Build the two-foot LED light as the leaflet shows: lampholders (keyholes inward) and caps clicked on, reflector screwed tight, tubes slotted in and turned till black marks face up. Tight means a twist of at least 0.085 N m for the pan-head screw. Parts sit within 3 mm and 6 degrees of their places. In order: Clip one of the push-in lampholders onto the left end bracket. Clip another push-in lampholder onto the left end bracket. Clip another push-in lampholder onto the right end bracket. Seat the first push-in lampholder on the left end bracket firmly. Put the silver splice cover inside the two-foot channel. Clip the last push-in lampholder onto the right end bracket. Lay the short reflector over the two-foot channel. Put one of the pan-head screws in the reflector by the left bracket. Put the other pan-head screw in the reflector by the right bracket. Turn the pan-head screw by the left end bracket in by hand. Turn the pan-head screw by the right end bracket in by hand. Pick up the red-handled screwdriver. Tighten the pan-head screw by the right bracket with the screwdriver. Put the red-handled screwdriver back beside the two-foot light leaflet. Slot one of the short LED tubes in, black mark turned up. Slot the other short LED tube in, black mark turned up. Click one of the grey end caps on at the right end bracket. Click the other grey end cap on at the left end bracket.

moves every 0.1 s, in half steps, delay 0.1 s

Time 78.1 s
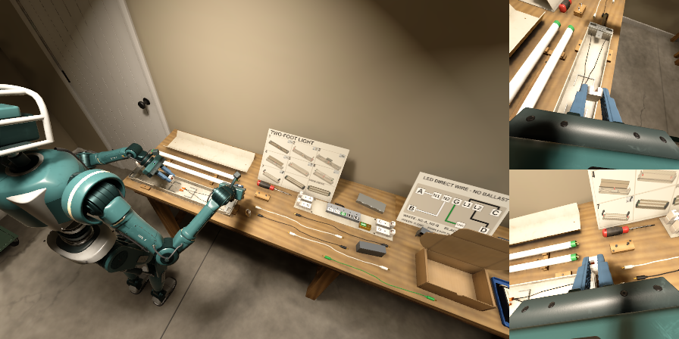C550 R483724414528565571593500463013e416724334 L396733432571567478471500404025e285719447

B500514500
B500512500
B500510500
B500508500
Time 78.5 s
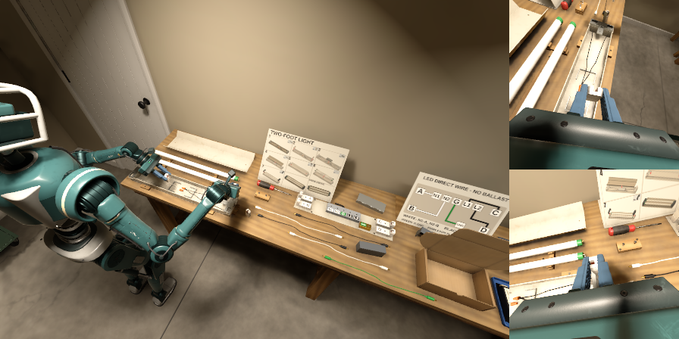C550 R478724416528565571593500463013e411724336 L391733434571567478471500404025e280719449

B500506500
B500505500
hold
hold
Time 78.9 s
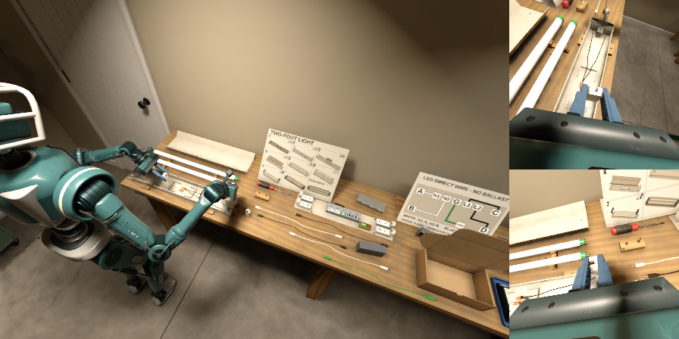C550 R476724417528565571593500463013e409724337 L389733435571567478471500404025e279719449

hold
R494518502
R486536503
R478550503
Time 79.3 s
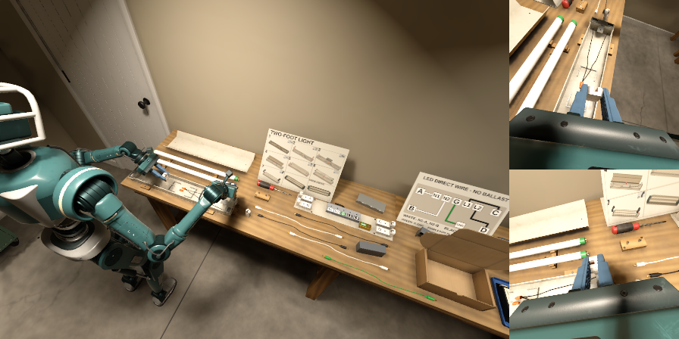C550 R475728417528565571593500463013e407725336 L389733435571567478471500404025e279719449

R476556503
R480548503
R488534503
R494518502
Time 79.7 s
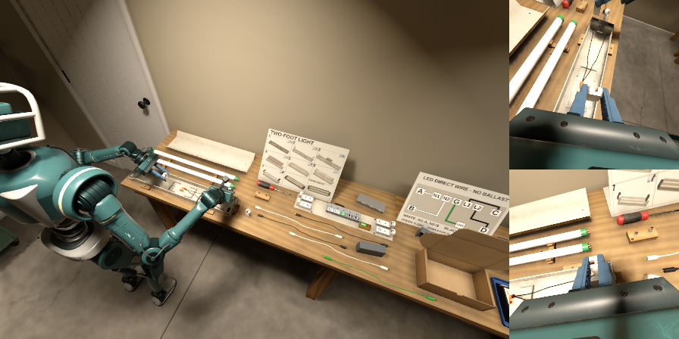C550 R471737418528565571593500463013e401729335 L389733435571567478471500404025e279719449

hold
hold
hold
R518506495500502500500
R534512492
